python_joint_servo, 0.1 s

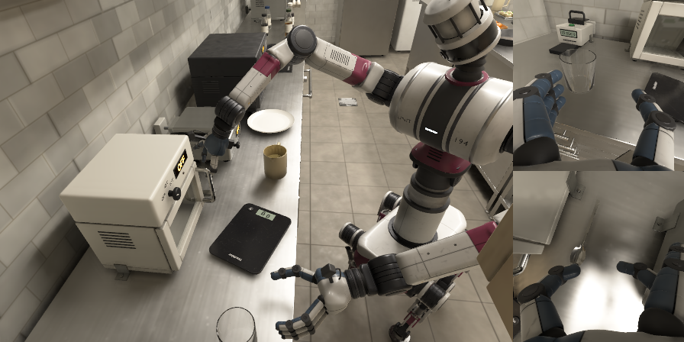R joints 138 35 19 75 111 44 -47, 714 -473 84, 40 -26 -88, -36 -93 10, 50, tips 0 -35 130, 23 99 132, 0 33 132, -23 99 132. L joints 112 19 43 76 -38 23 71, 821 53 79, 82 -52 -24, -54 -84 1, 105, tips 0 62 145, 23 -61 147, 0 -61 147, -23 -61 147. Torso joints 181. Camera 1036 310 718, -44 -64 -63, -79 60 -6
right.servo_j([2.404, 0.612, 0.340, 1.307, 1.945, 0.761, -0.821])
right.gripper.move(0.050)
right.move_thumb(0.000, -0.035, 0.130)
right.move_index(0.023, 0.099, 0.132)
right.move_middle(0.000, 0.033, 0.132)
right.move_ring(-0.023, 0.099, 0.132)
left.servo_j([1.959, 0.326, 0.742, 1.320, -0.668, 0.408, 1.241])
left.gripper.move(0.105)
left.move_thumb(0.000, 0.062, 0.145)
left.move_index(0.023, -0.061, 0.147)
left.move_middle(0.000, -0.061, 0.147)
left.move_ring(-0.023, -0.061, 0.147)
torso.move(0.181)

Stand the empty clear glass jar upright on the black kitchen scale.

right.servo_j([2.404, 0.613, 0.340, 1.306, 1.946, 0.761, -0.823])
right.move_thumb(0.000, -0.035, 0.131)
right.move_index(0.023, 0.102, 0.129)
right.move_ring(-0.023, 0.102, 0.129)
left.servo_j([1.992, 0.118, 0.566, 1.218, -0.205, 0.527, 1.113])
left.gripper.move(0.104)
left.move_thumb(0.000, 0.063, 0.145)
left.move_index(0.023, -0.060, 0.147)
left.move_middle(0.000, -0.060, 0.147)
left.move_ring(-0.023, -0.060, 0.147)
